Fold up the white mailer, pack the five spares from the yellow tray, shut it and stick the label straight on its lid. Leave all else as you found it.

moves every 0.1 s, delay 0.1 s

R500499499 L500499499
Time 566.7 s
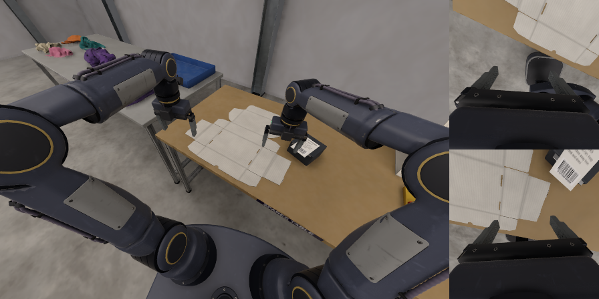C551 R552612343500600500596500472110e572537269 L456597352500600500596500472110e430533278 E516550

E490500
E464502
E431503
E403505
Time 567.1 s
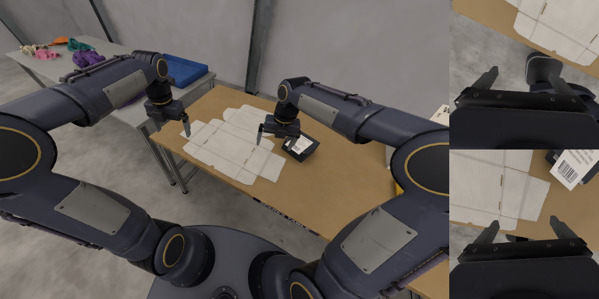C551 R538612349500600500599500484110e566537278 L442597346500600500599500484110e425533270 E509551

E393505
E403505
E431503
hold
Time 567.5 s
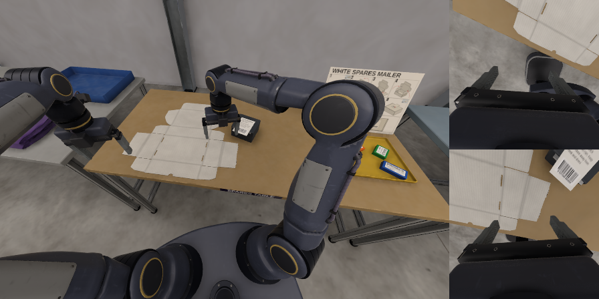C552 R486611355500600500597500525110e541537301 L399597314500600500597500525110e415533237 E485552

hold
hold
hold
hold
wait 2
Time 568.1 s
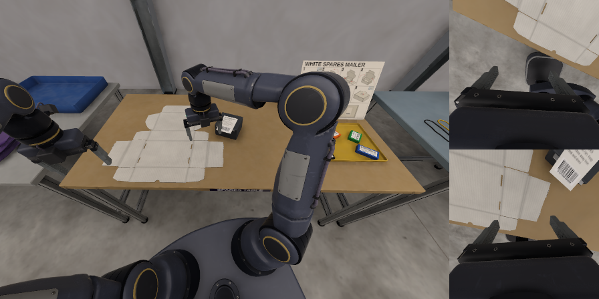C552 R479611354500600500595500531110e537537304 L395597308500600500595500530110e415533232 E482552

B500504498
B500513493
B500524485
B501535478
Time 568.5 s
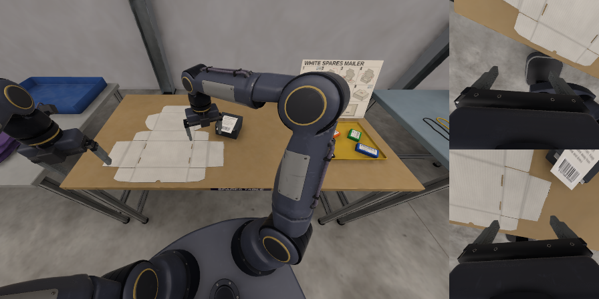C552 R479611354500600500595500531110e536537303 L395597308500600500595500531110e414533232 E482552

B502545473
B502553469
B502559465
B502563462
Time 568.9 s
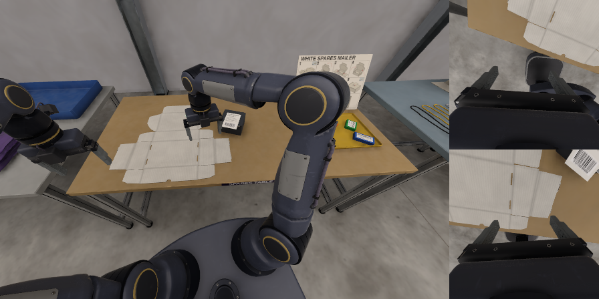C552 R479611354500600500595500531110e536537304 L395597308500600500595500531110e414533232 E482552

B503566461
B503567460
B503563462
B502560464
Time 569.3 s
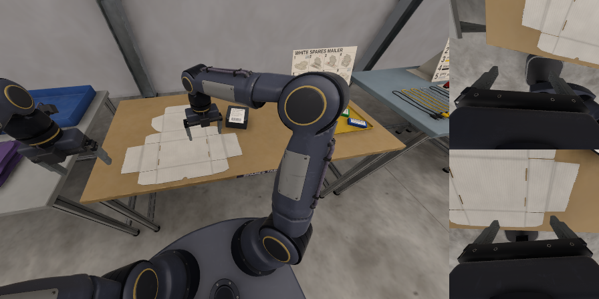C552 R479611355500600500595500531110e537537304 L395597308500600500595500530110e415533233 E482552

B502555467
B502545473
L503499500 B501537478
B500526485
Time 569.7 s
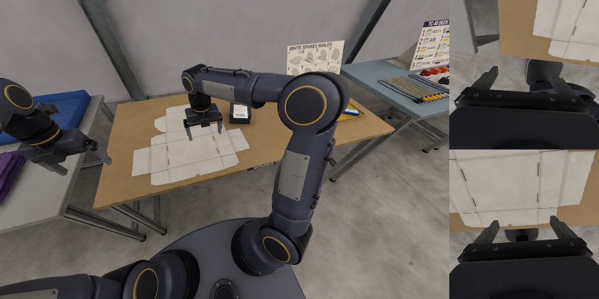C552 R479611355500600500595500531110e537537304 L395597308500600500595500530110e415533232 E482552

B500514492
hold
R502500500
hold
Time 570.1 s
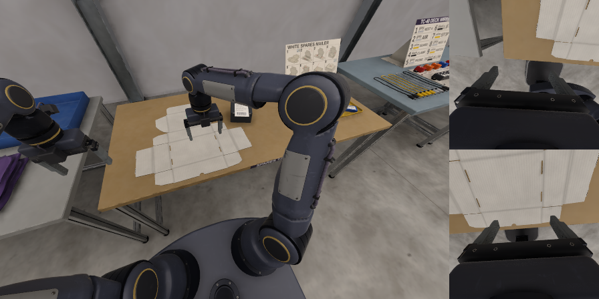C552 R479611355500600500595500531110e537537304 L395597308500600500595500530110e415533232 E482552

hold
hold
hold
hold
R504506509500500501460 L518510519500500500468
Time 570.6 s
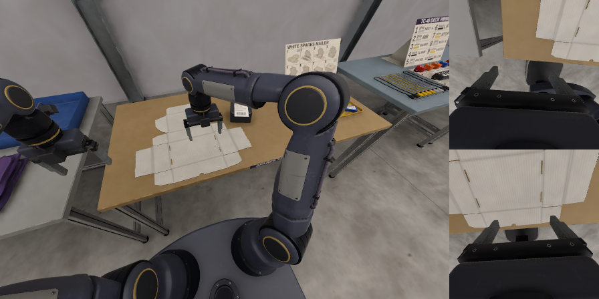C552 R479611354500600500595500531110e537537304 L395597308500600500595500530110e415533232 E482552

R507512519500500501460 L534520539500500499460
R509515525500500501460 L542526550500500499460
R508515523500499501500 L542525549501499499460
R507516520500499501500 L542523546501500499460
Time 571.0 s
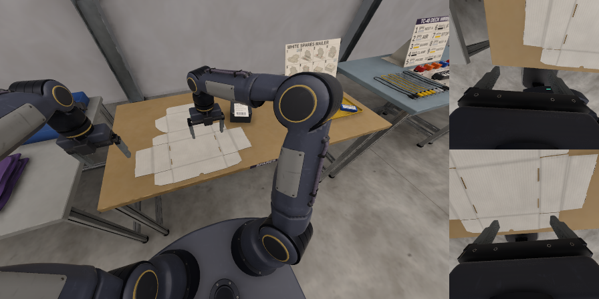C552 R482616362499600499595501531106e536539309 L408606324501600499595499531089e413535249 E482552

R507519518500500501460 L541524546501500499460
R507521517500500501460 L541524548501500499460
R506521516500500501460 L541525547502500499460
R504523511500500501460 L537530543502500499460
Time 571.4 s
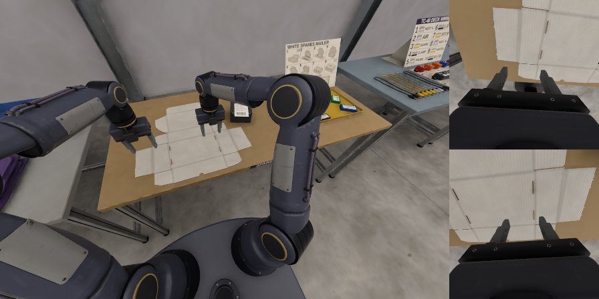C552 R485625371498600499595503532049e534543315 L426616344503600500595498531066e417541271 E482552

R502526506500500501460 L531536536501499499460
R501528502 L519545522501499500460
R501526501 L508548509501500500470
R500515499 L501530501
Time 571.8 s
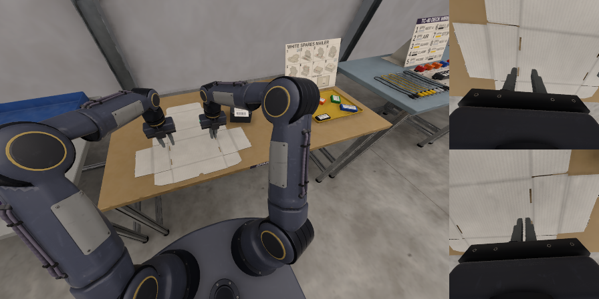C552 R485637373497600499595504532000e533547319 L437634357503600501595497532030e421548285 E482552

R500504499 L499510499
hold
hold
hold
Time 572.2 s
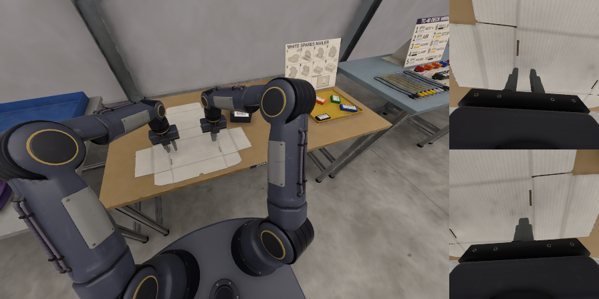C552 R485639373497600499595504532000e533547319 L437639357503600501595496532010e420549286 E482552

hold
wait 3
R500499498 L501498499
hold
hold
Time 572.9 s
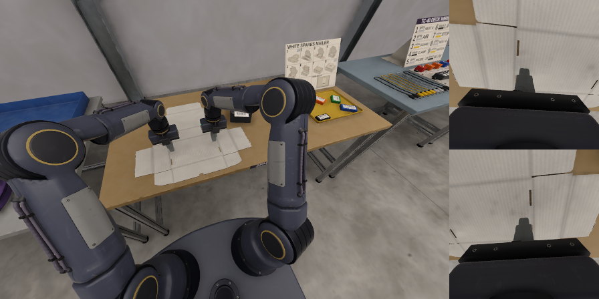C552 R485639373497600499595504532000e533547319 L437639357503600501595496532000e420549286 E482552

hold
R501508499 L500509498
R501516498 L500517498
R501518498 L500518498
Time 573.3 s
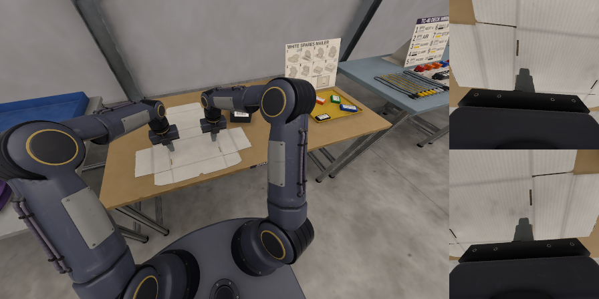C552 R485642373496600499595504532000e532548320 L437641357503600501595496532000e420550287 E482552

R500514499 L500514499
R500510499 L500511499
R500507499 L500508499
R501505499
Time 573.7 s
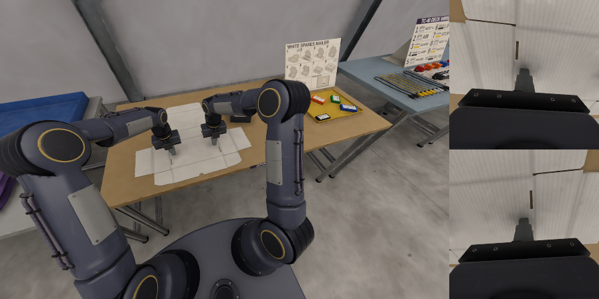C552 R485647373496600499595504532000e531549321 L437647357503600501595496531000e420551289 E482552

hold
hold
R498505490 L497504489
R495505480 L495504480
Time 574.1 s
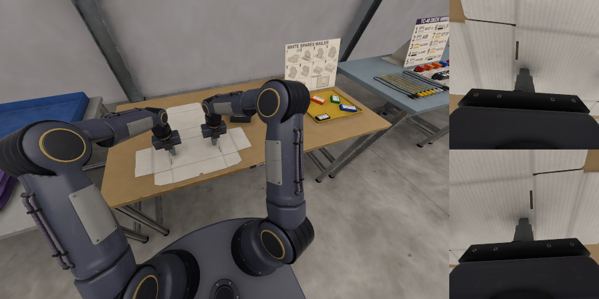C552 R485647372496600500595504532000e531549321 L437647356503600502595496531000e420551288 E482552

R493505472 L493505473
R492505471 L492505472
R493505473 L492505472
R493505474 L493505474
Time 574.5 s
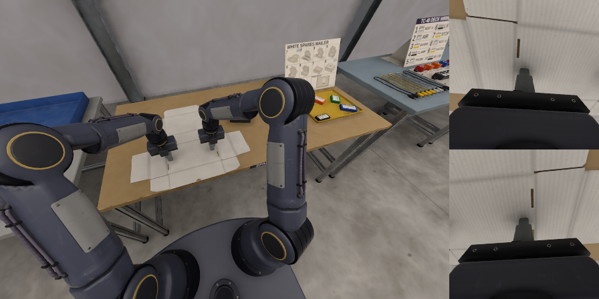C552 R482647363497600500595503532000e531545317 L434647347503600503595496531000e417546281 E482552

R495505481 L495505481
hold
hold
hold
R501485499 L497485497
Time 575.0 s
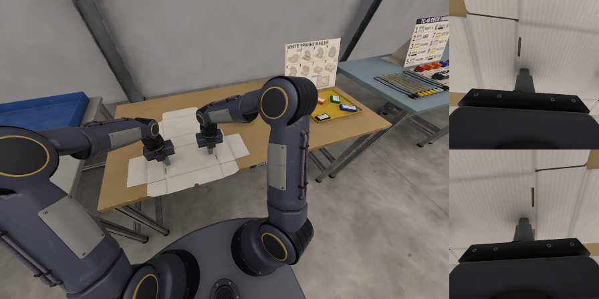C552 R481647359497600500595503532000e531544315 L433647343503600502595496531000e416545278 E482552

R504468505 L492468500
R514469525501500499500 L476469512500500501500
R524484544501500498500 L458484523499500502500
R530495556500501497500 L446495530498501503500
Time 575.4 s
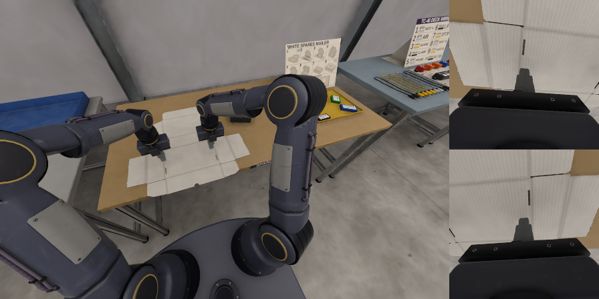C552 R485637366498600500595502532000e534544316 L425637346502600501595497532000e414545277 E482552

R531498557501501497500 L444498530499501503500
R532499556 L445499529500500503500
R530499552501500498500 L449498526500500503500
R519500533 L467499517
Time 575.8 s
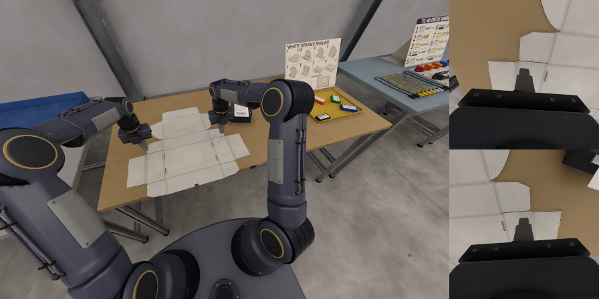C552 R499636390501600500595499531000e534554326 L402636359499600499595501531000e410554286 E482552

R506499510501500499500
R500498499
hold
hold
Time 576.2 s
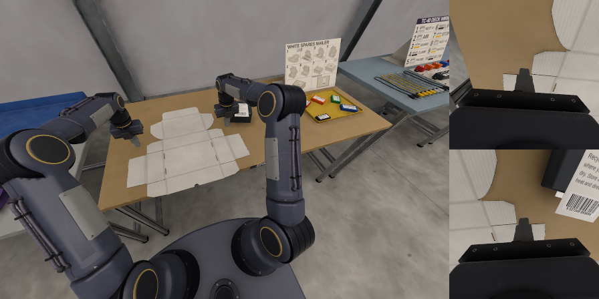C552 R502636396502600501595498531000e534555328 L396636362498600499595502531000e409556287 E482552

hold
L501500500
hold
hold
L501500499
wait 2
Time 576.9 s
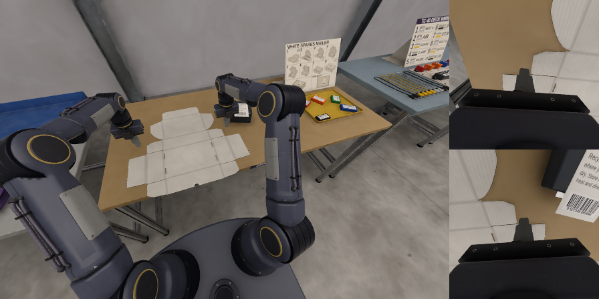C552 R502636396502600501595497531000e534555328 L397636362498600499595502531000e409556287 E482552

R499513499 L502513500
R498525499 L503525501
R499527499 L502527501
R500519499 L500518500
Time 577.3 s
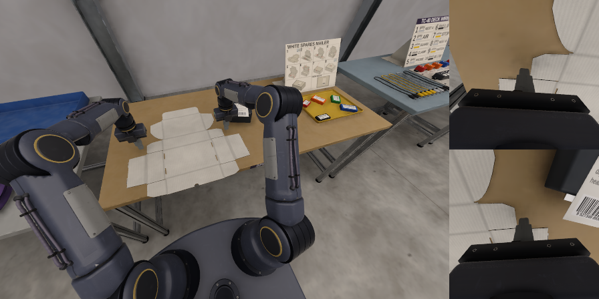C552 R501644396503600501595497531000e533557329 L398645363498600499595502531000e409559290 E482552

R501512499 L500512498
R501510499 L500509499
L500506499
hold
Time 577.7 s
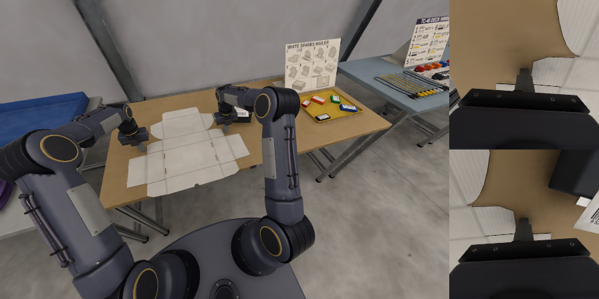C552 R501648396502600501595498531000e532559331 L397648363498600500595502531000e408560291 E482552

R500505499
hold
L501505499
R498503498 L503503500
R495501497 L505502500
R493501496 L508501501
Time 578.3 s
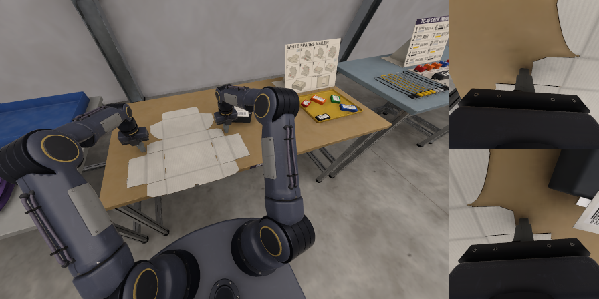C552 R501648396503600501595497531000e532559331 L397648363497600499595503531000e408560291 E482552

R491500496 L510501502
R493497496 L509498501
R495493497 L507494501
R495487497 L507487501
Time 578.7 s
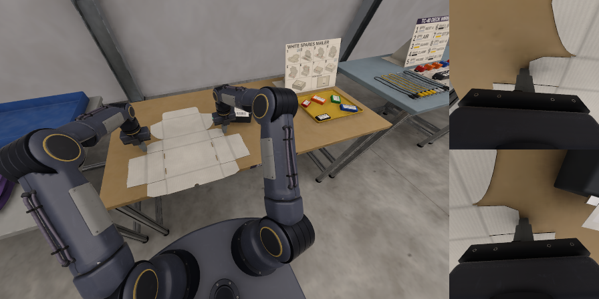C552 R499647395503600501595497531000e531558330 L400647363497600499595503531000e410559291 E482552

R492481497 L509480502
R487475495 L514474504
R485474494 L516474504
R498493498499500503500 L504493500501501497500
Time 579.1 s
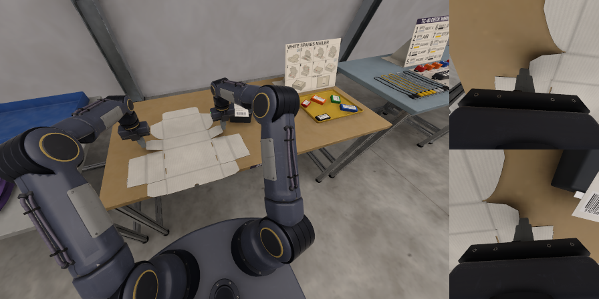C552 R496637394504600501595496530000e530555328 L402637364496600499595504531000e412556290 E482552

R513515503499500504500 L488515495501501496500e484508498
R514526504498500505500 L486527495501500495500
R504522501498500506500 L496523498502500494500
R496508497497500510500 L506508500504500490500
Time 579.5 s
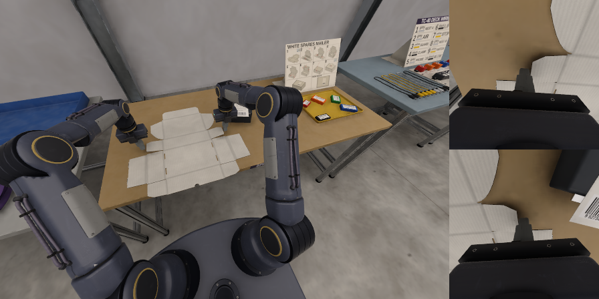C552 R500646395497600499595503530000e534558330 L399646363504600501595496530000e406560289 E482552

R490490495496500515500 L511490502505500486500
R484476494495500517500 L516476504506500484500
R477473492495500516500 L524472507505500484500
R467476489496499512500 L534476510504500488500
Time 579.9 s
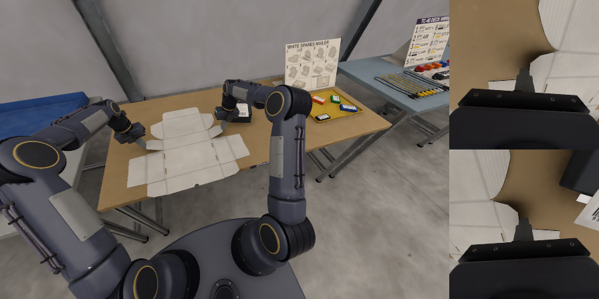C552 R494638394475597492592526529000e541558331 L404638365524597508592474530000e401560286 E482552

R460484486498499507500 L540485512502500493500
R463492487500500501500 L538492511501500499500
R466498487501500497500 L535498510499500503500
R468506489501500495500 L532506509498500505500
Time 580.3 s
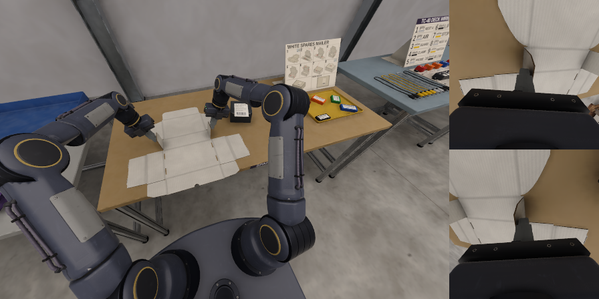C552 R478634388472595491591530530000e535557329 L421635370528596509591471529000e407559288 E482552

R472512491502500494500 L528511509498500506500
R479516492502500494500 L522516506499500505500
R483518492502500496500 L518518505499500504500
R484516494 L517516504
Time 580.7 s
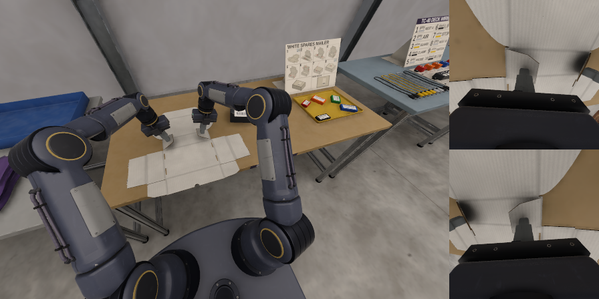C552 R468641385480598493593521530000e526559330 L430641373521598506593478530000e414560294 E482552

R483514494500500499500 L518513505500500501500
R490508496 L510508502
R498502498 L503503500
R510486502501500499500 L490487496499500502500
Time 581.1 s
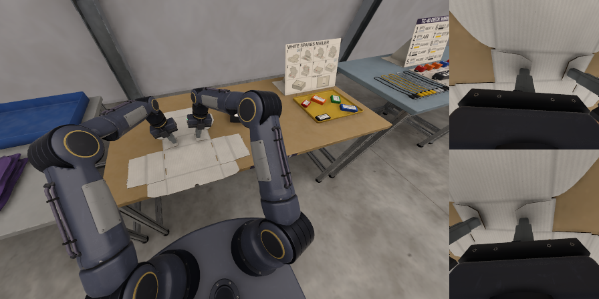C552 R464645384481598494593520530000e522561330 L435645375520598507593479530000e416562297 E482552

R523470506502500496500 L478471492498500504500
R533462509502500494500 L468462488499500506500
R539467510502500494500 L463467485498500507500
R548481506502500493500 L458480476498500507500
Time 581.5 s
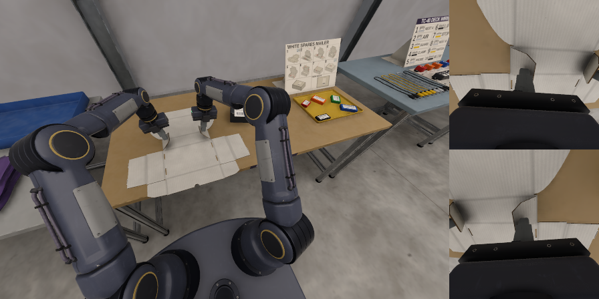C552 R476631387488599496594513530000e527555327 L423632370512599504594488531000e415556291 E482552

R553494496502500493500 L459493466498500506500
R550502478502500495500 L472501453498500505500
R544505462501500496500 L488506444498500504500
R538507451501500496500 L498507438499500504500
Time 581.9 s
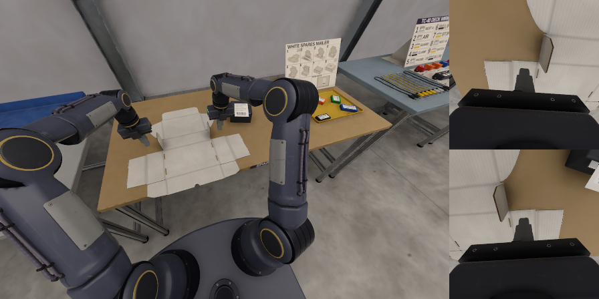C552 R497631379496600499595504531000e539545317 L410631352504600501595496531000e411547277 E482552

R533507447501500497500 L504508437499500503500
R531508445501500497500 L507508437499500502500
R531508445500500497500 L507508437498500502500
R531508445500500497500 L507507438498500503500
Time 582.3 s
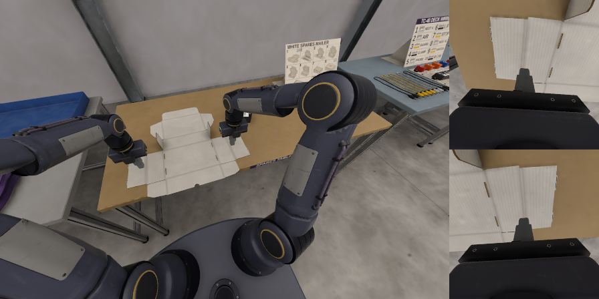C552 R511635357500600501595500531000e550536301 L412635325500600500595500531000e411537257 E482552

R529507449500500497500 L507507443
R518504468 L504505464499500501500
L501502487
hold
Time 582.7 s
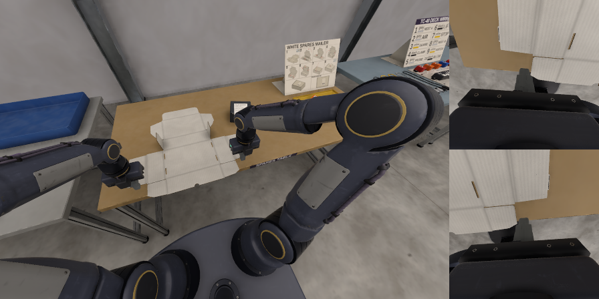C552 R519637343502600501595497531000e556533292 L414637309498600500595502531000e413534245 E482552

R500500500
hold
hold
L500499499
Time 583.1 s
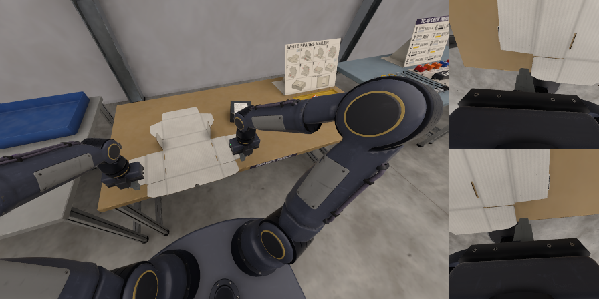C552 R519637343503600501595497531000e556533292 L414637309498600499595502531000e413534245 E482552

L500498499
hold
hold
hold
R499512499 L502512498
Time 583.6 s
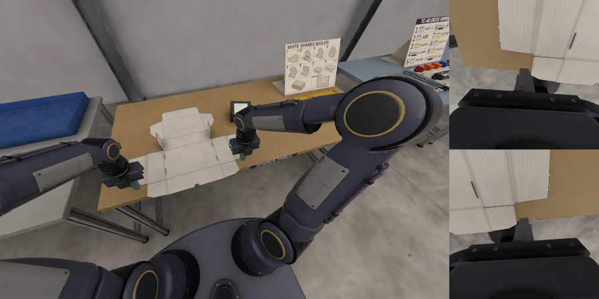C552 R519637343503600501595497531000e556533292 L414637309498600499595502531000e413534245 E482552

R498524498 L504524498
R499524498 L503525499
R499518498 L503519499
R498511498 L503511499
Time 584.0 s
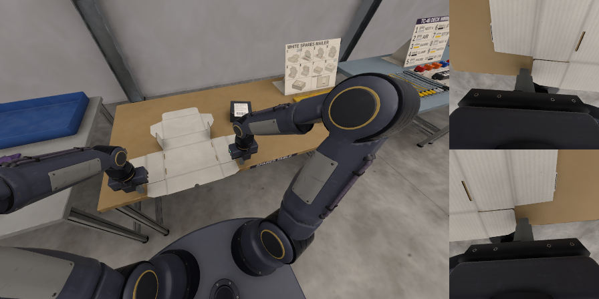C552 R518646342503600500595497531000e553535297 L415646309498600499595502531000e412536251 E482552

R496506498 L504505501
R495502498 L506502501
R493501497 L507500502
R493498497 L506497501
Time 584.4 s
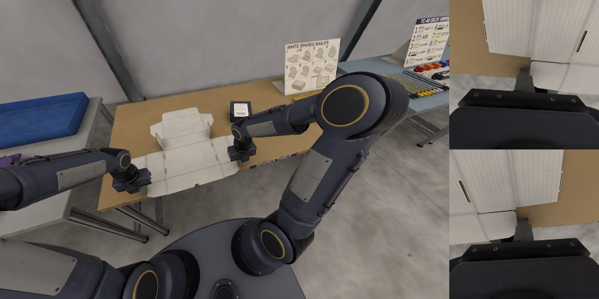C552 R516648342503600501595497530000e551535298 L417648310497600499595503531000e412536253 E482552

R495493497 L505493501
R495486497 L505487501
R492481497 L508481502
R487476495 L513475504
